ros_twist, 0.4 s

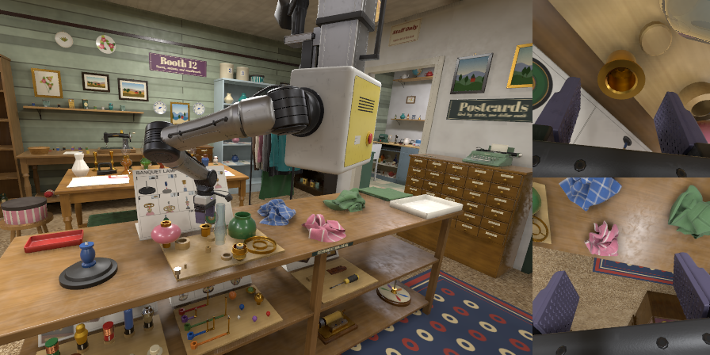R 351 -435 587, 0 0 -100, 0 -100 0, 94. L 487 97 92, 0 0 -100, -36 93 0, 74. Base. Camera -319 811 524, 56 -80 -23, -81 -58 6

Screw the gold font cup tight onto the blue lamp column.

right_twist: {linear: {x: 0.000, y: 0.000, z: 0.000}, angular: {x: 0.00, y: 0.00, z: 0.00}}
right_gripper: {position: 0.094}
left_twist: {linear: {x: 0.000, y: -0.002, z: -0.014}, angular: {x: 0.00, y: 0.00, z: 0.00}}
left_gripper: {position: 0.074}
cmd_vel: {linear: {x: 0.000, y: 0.000}, angular: {z: 0.000}}
